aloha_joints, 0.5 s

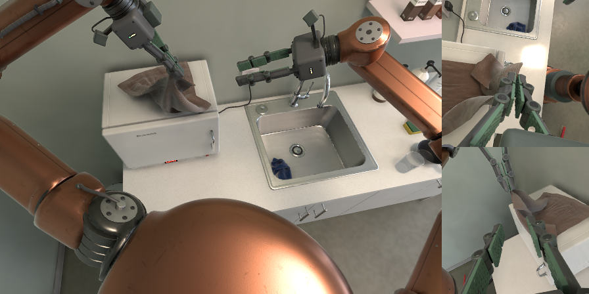R joints 86 38 -67 80 -31 57 -66, 491 173 1516, -31 86 -40, 94 34 -1, 40. L joints 54 103 -16 122 129 -86 -13, 429 340 1509, 21 -36 -91, -87 -50 0, 2. Torso joints 669. Camera 43 30 1952, 45 21 -87, 43 -90 0
[0.937, 1.805, -0.283, 2.121, 2.260, -1.509, -0.228, 0.02, 1.504, 0.667, -1.177, 1.398, -0.536, 1.003, -1.147, 0.29, 0.669]

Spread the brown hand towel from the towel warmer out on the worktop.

[0.937, 1.773, -0.257, 2.116, 2.258, -1.538, -0.224, 0.00, 1.518, 0.641, -1.169, 1.369, -0.508, 1.018, -1.172, 0.29, 0.668]
